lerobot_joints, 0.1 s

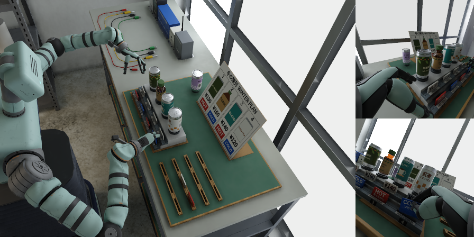R joints 54 60 -47 130 29 -66 107, 550 -93 55, 39 46 -80, 89 3 45, 0, tips 17 52 95, 18 63 107, 3 60 105. L joints 47 73 -16 92 131 -70 36, 579 273 115, -18 -68 -71, -97 26 0, 74, tips 13 5 105, 18 -80 107, 4 -84 106. Torso joints 132. Base. Camera 357 -796 1089, 25 58 -78, 93 -35 4
{"right_j1.pos": 54.2, "right_j2.pos": 59.6, "right_j3.pos": -46.5, "right_j4.pos": 129.8, "right_j5.pos": 28.7, "right_j6.pos": -66.1, "right_j7.pos": 107.1, "right_grip.pos": 0, "right_thumb_x.pos": 16.9, "right_thumb_y.pos": 51.7, "right_thumb_z.pos": 95.3, "right_index_x.pos": 17.9, "right_index_y.pos": 62.6, "right_index_z.pos": 107.2, "right_middle_x.pos": 3.3, "right_middle_y.pos": 59.5, "right_middle_z.pos": 105.0, "left_j1.pos": 47.4, "left_j2.pos": 72.8, "left_j3.pos": -16.4, "left_j4.pos": 92.4, "left_j5.pos": 131.0, "left_j6.pos": -69.8, "left_j7.pos": 35.7, "left_grip.pos": 92, "left_thumb_x.pos": 12.9, "left_thumb_y.pos": 5.1, "left_thumb_z.pos": 104.7, "left_index_x.pos": 17.6, "left_index_y.pos": -79.9, "left_index_z.pos": 106.9, "left_middle_x.pos": 3.5, "left_middle_y.pos": -83.8, "left_middle_z.pos": 105.5, "t1.pos": 132.5, "forward.pos": 0.0, "left.pos": 0.0, "turn_left.pos": 0.0}

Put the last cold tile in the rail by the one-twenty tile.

{"right_j1.pos": 53.2, "right_j2.pos": 58.9, "right_j3.pos": -46.5, "right_j4.pos": 129.3, "right_j5.pos": 27.3, "right_j6.pos": -65.1, "right_j7.pos": 107.3, "right_grip.pos": 0, "right_thumb_x.pos": 17.2, "right_thumb_y.pos": 56.5, "right_thumb_z.pos": 92.3, "right_index_x.pos": 17.9, "right_index_y.pos": 59.7, "right_index_z.pos": 107.0, "right_middle_x.pos": 3.4, "right_middle_y.pos": 56.8, "right_middle_z.pos": 104.2, "left_j1.pos": 47.5, "left_j2.pos": 72.9, "left_j3.pos": -16.4, "left_j4.pos": 92.5, "left_j5.pos": 131.0, "left_j6.pos": -69.7, "left_j7.pos": 35.8, "left_grip.pos": 93, "left_thumb_x.pos": 13.0, "left_thumb_y.pos": 5.2, "left_thumb_z.pos": 104.7, "left_index_x.pos": 17.9, "left_index_y.pos": -83.9, "left_index_z.pos": 105.7, "left_middle_x.pos": 3.6, "left_middle_y.pos": -84.0, "left_middle_z.pos": 105.5, "t1.pos": 132.4, "forward.pos": 0.0, "left.pos": 0.0, "turn_left.pos": 0.0}
